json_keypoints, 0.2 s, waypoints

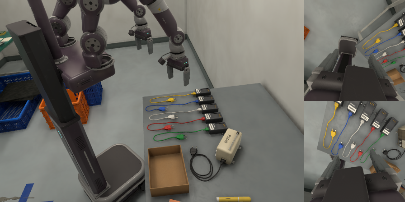R 347 -397 1018, 0 0 -100, 0 -100 0, 94. L 407 -78 1071, 0 0 -100, 0 -100 0, 94. Camera -323 -1041 1605, 48 63 -61, 74 -66 -11
{"right": {"points": [346.7, -396.9, 1138.3, 346.6, -339.8, 1018.4, 346.6, -453.8, 1018.2]}, "left": {"points": [406.9, -77.7, 1190.8, 406.8, -134.5, 1070.7, 406.8, -20.5, 1070.8]}}

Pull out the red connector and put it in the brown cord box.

{"right": {"points": [347.3, -397.0, 1138.1, 347.1, -341.9, 1018.2, 347.1, -451.9, 1018.1]}, "left": {"points": [407.0, -77.0, 1190.9, 406.9, -133.9, 1070.8, 406.9, -19.9, 1070.9]}}
